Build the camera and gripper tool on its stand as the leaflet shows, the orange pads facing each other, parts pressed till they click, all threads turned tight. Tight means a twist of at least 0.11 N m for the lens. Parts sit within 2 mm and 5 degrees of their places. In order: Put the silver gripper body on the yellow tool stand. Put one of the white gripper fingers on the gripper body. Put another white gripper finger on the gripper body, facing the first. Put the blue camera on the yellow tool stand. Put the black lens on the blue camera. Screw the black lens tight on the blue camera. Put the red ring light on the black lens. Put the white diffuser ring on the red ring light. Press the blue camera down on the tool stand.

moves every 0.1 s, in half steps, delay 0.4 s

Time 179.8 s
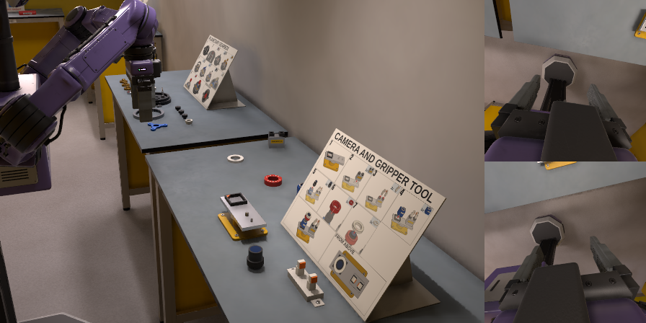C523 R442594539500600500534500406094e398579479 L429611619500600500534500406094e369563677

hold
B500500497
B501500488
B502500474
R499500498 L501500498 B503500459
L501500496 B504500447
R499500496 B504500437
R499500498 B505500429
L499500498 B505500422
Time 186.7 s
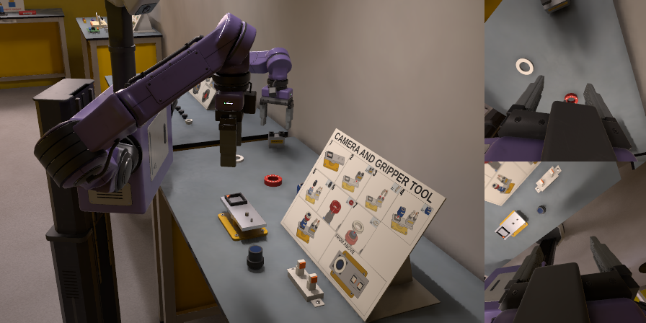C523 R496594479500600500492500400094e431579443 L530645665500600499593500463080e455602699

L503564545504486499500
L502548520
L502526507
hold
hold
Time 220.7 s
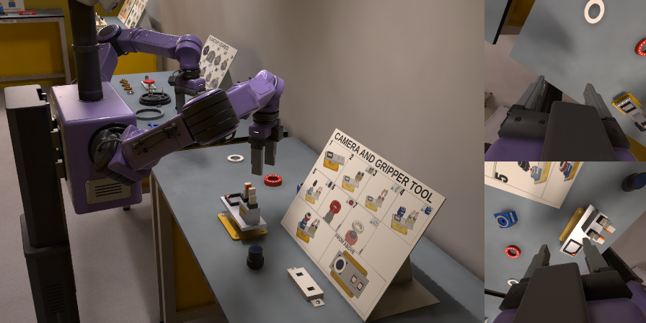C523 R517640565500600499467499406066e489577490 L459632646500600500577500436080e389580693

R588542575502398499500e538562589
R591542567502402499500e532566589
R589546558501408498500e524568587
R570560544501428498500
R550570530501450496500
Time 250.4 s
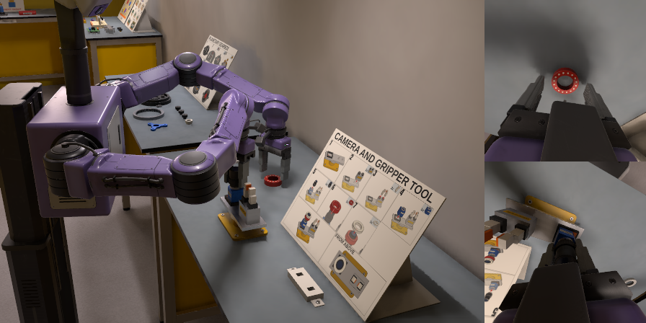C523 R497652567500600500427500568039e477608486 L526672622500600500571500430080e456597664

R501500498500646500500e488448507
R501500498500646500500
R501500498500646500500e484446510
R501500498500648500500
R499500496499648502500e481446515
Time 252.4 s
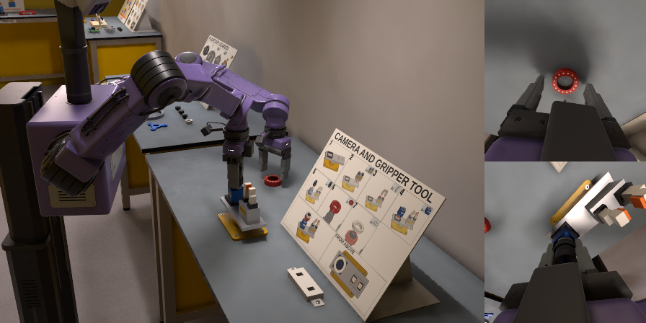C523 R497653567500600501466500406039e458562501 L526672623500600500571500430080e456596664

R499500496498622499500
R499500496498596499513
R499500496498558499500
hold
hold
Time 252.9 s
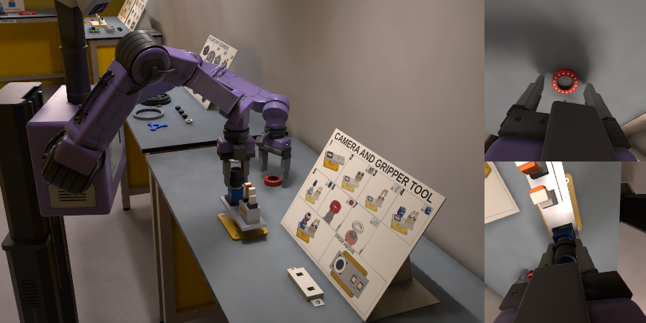C523 R497653567500600501401500485039e448554513 L526672623500600500571500430080e456596664

R499500502
hold
hold
hold
R498500499500476500500e513502483
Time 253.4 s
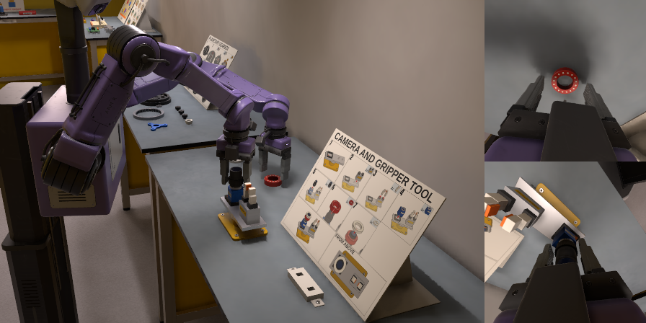C523 R497653566500600500404500529052e443553520 L526671622500600500571500430080e456596664

R498500499500450500500
R500500500500410500500
R500500500499384502500e541518446
R500500500499366502500
R500498500499360502500
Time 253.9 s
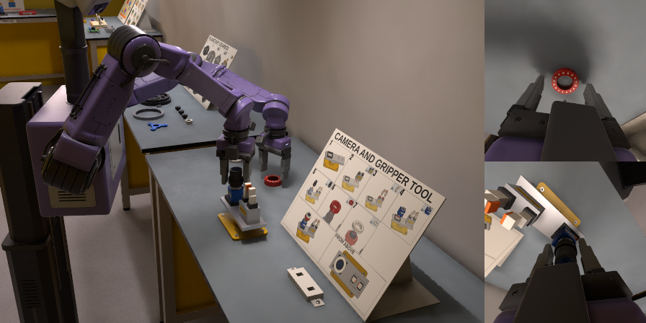C523 R497652567500600500402500518052e445553518 L526671623500600500571500430080e456596664

R501500498500358500500e548534439
R500500500502358501500
R500500500502358501500
R500500500500358500500e544548451
R500500500500358500500
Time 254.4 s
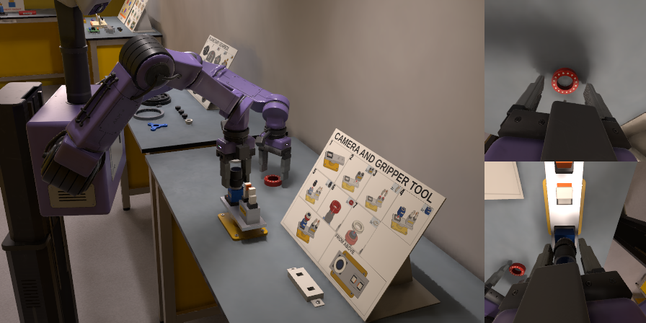C523 R497652566500600499420500440052e452556509 L526672623500600500571500430080e456596664

R500500500500358500500e540554458
R500500500500358500500
R500500500500358500500e535556467
R500500500498358499500
R500500500500358500500e531560472
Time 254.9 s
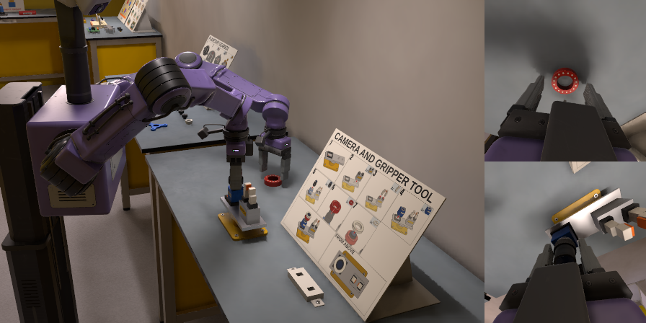C523 R497653566500600500513500401052e461565497 L526672623500600500571500430080e456596664

R500500500500358500500
R498500499500358500500e527560479
R500500500498358499500
R500500500498358499500e522556488
R500500500500358500500
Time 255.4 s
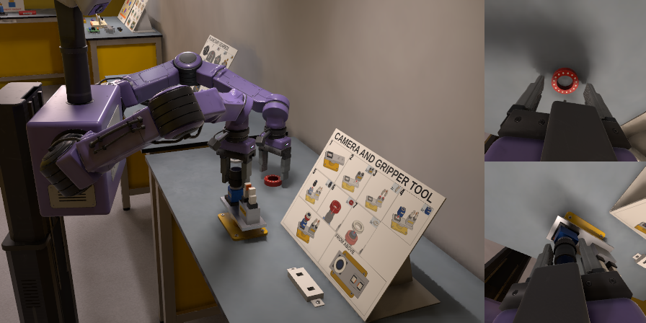C523 R497652567500600500592500462052e468576490 L526672623500600500571500430080e456596664

R500500500500358500500e518558489
R498502499500358500500
R500502500500358500500e516558496
R500500500500358500500
R500500500500356500500e511556497
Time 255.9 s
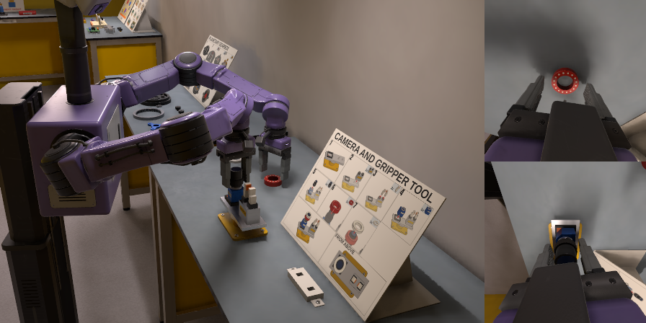C523 R497652567500600500579500561052e473588487 L526672623500600500571500430080e456596664

R500500500500356500500
R498500499500358500500e510558503
R500500500500358500500
R500500500500358500500e507556506
R500502500500358500500
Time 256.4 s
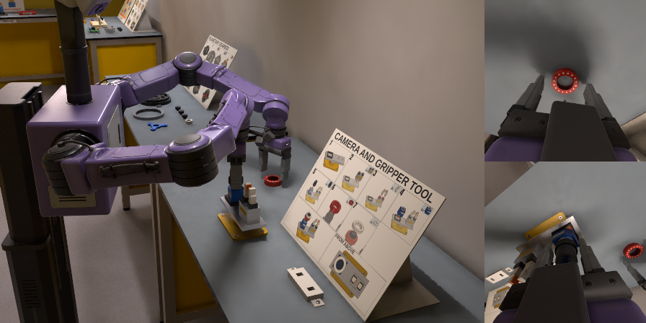C523 R497652566500600500486500599052e476600485 L526672623500600500571500430080e456596664

R500500500500358500500e502558507
R500500500500358500500
R500500500500362500500e501558517
R500502500500380500500
R500502500500408500496
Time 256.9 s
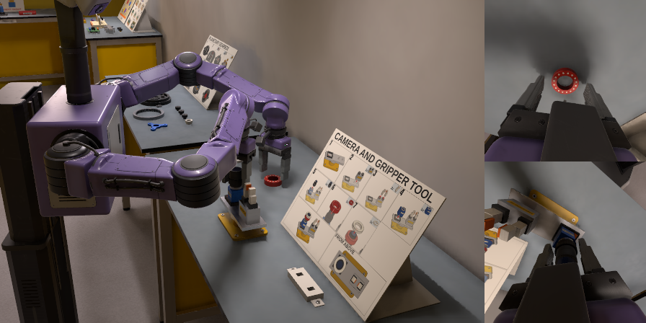C523 R497652566500600500404500528052e478614486 L526672623500600500571500430080e456596664

R499500502500444500500
R498500499500474500496
hold
R498500499500500500496
R500500500
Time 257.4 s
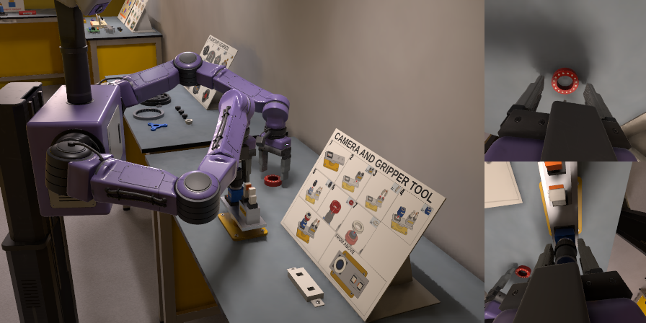C523 R497653566500600500412500452048e478622488 L526672623500600500571500430080e456596664

R498500499500502500496
hold
R498500499500500500496
hold
hold
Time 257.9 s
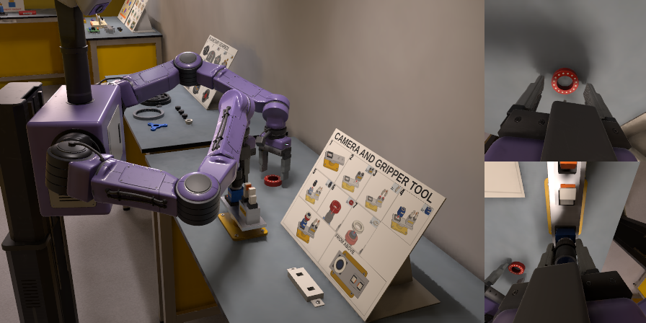C523 R497652567500600500415500447040e478623489 L526672623500600500571500430080e456596664

R498500499500524500505
R498500499500552500500
R498500499500592500500e501466490
R498500499500620500500
R498500499500638500500e502448488
R498500499500646500500
R500500500500648500500e497446491
R500500500500648500500
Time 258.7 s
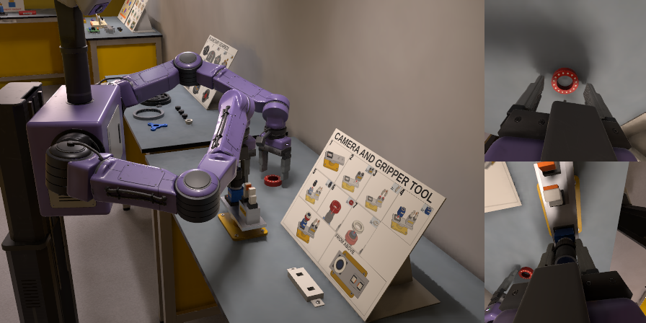C523 R497652566500600500403500477040e478618487 L526672623500600500571500430080e456596664

R500500500499646502500e495448496
R500500500499646502500
R501500498499646502500e492446500
R501500498500646500500
R501500498500646500500e489448503
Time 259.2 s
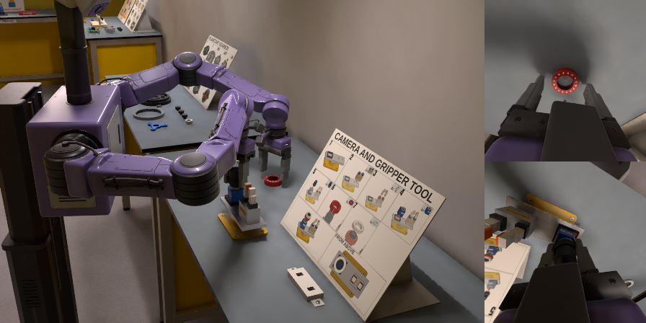C523 R497653567500600500425500566040e477609485 L526672623500600500571500430080e456596664

R501500498498646499500
R501500498500648500500e487446509
R501500498500648500500
R501500496500646500500e482446511
R499500498499646502500
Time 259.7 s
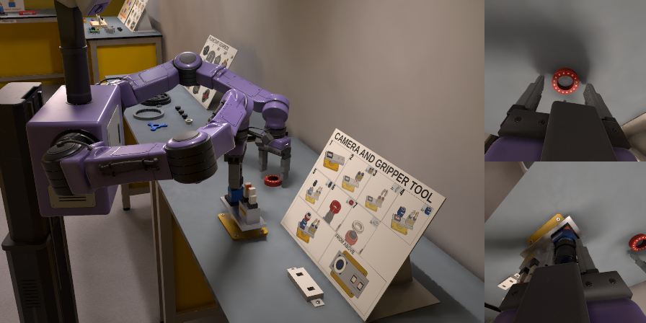C523 R497653567500600500522500597040e476597485 L526672623500600500571500430080e456596664

R499500498499646502500e480448517
R499500498498646501500
R499500498498646499500e477448522
R499500498498646499500
R499502498500646500500
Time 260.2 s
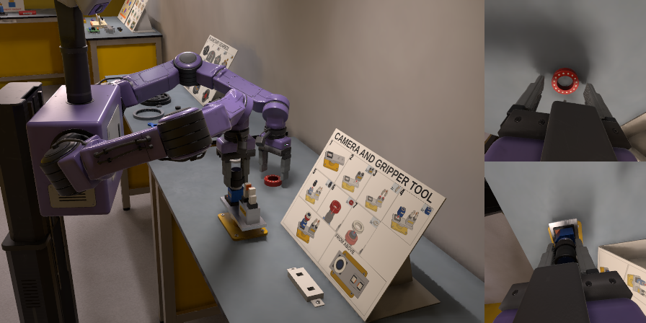C523 R497653567500600500596500526040e472585487 L526672623500600500571500430080e456596664

R499502498500646500500e467444532
R499502498500646500500
R498502499500646500500e463450539
R498500499500646500500
R498500499500646500500e458454548
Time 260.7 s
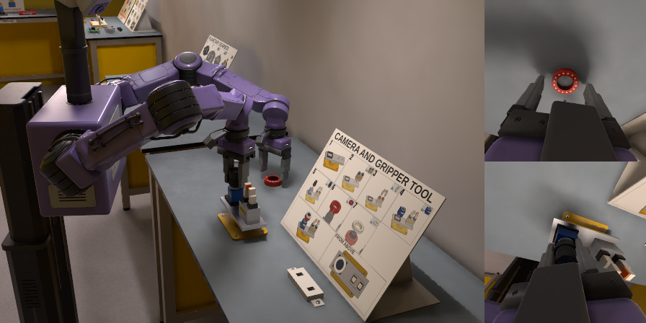C523 R497653567500600500569500427040e467573492 L526672623500600500571500430080e456596664

R498500499498646499500
R498502499498646499500e456460556
R498502499498646499500
R498502499500642500500
R499500498500622500500e459476552
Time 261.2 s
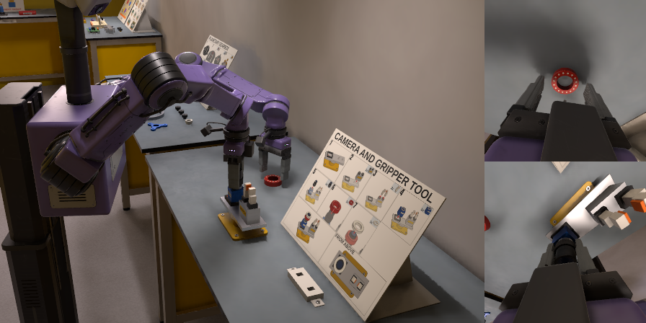C523 R497653567500600501459501409040e457560503 L526672622500600500571500430080e456596664

R499500498500596500505
R499500498500558500505
R499500498500530500500
R498500499500508500505
hold
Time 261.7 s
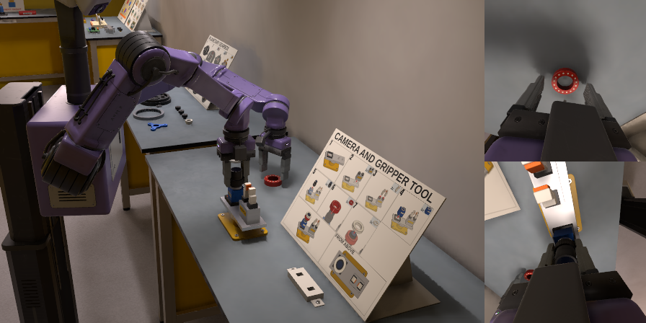C523 R497653567500600500402500479040e449555513 L526672623500600500571500430080e456596664

hold
hold
hold
R500500500499528502500
R500500500499550502500
R500500500500550500500
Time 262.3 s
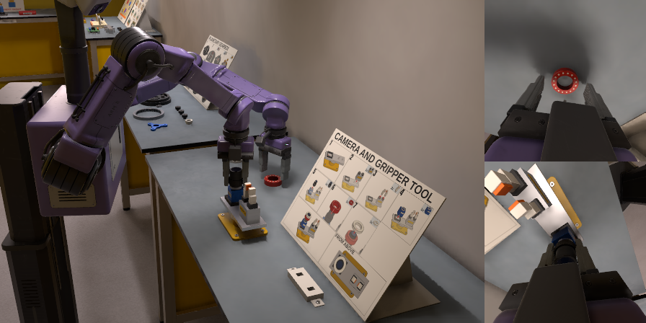C523 R497653566501600500400501504040e446553516 L526672623500600500571500430080e456596664

R498500499501528498505
hold
R498500499500504500505
hold
hold
hold
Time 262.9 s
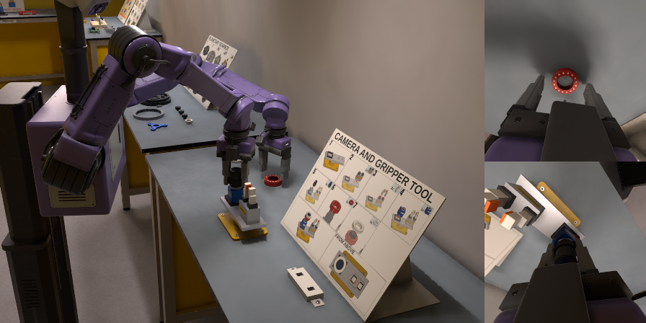C523 R497653567500600500404500527040e444553519 L526672623500600500571500430080e456596664

R500500500500502500514
hold
hold
hold
R500492500
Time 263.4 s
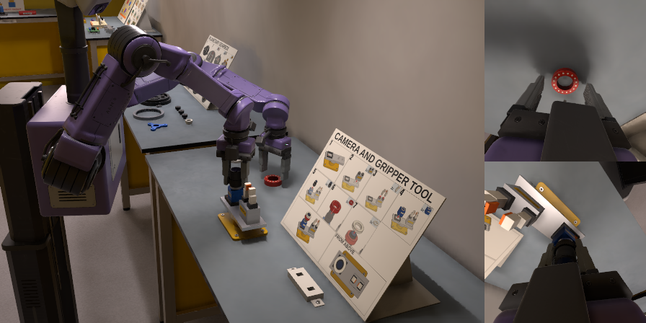C523 R497653567500600500404500528052e444553520 L526672623500600500571500430080e456596664

R498478499
R498450499e487488481
R498416499e476482474
R502400480500492500527e471478456
R503406447500480500500e471476435 L500500500
R505438406499466502500e481482411
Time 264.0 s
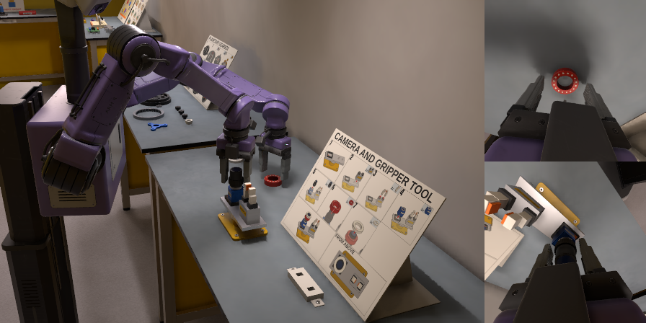C523 R497651567500600500404500529053e443552519 L526672623500600500571500430080e456596664

R508476375499454502500e490490393 L500500500
R507508358499448502500e495502384
R509526352500444500500e496512380
R507530352498444499500e493522379
R507530352498442499500e490530380
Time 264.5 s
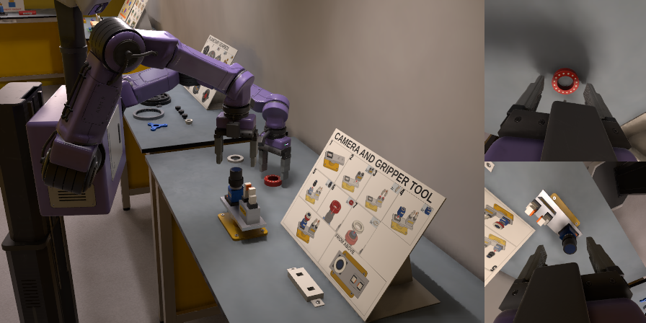C523 R497634557500600500401500517080e438548509 L526672623500600500571500430080e456596664

R506528354498444501500e488538381
R508528356498444501500e484544387
R508526369498450501500e482546399
R505524387498456499500
R503518413498468499500
